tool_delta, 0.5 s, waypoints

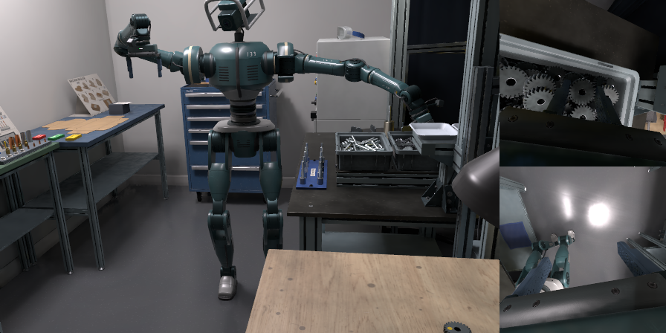R -438 183 1880, 0 100 0, -100 0 6, 110. L 685 463 1647, 40 87 -28, -20 -22 -95, 41. Base. Camera 1410, -1 30 95, 100 4 0

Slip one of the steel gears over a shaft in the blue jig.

R501499500500500500500 L503506485502500501490 B500500500
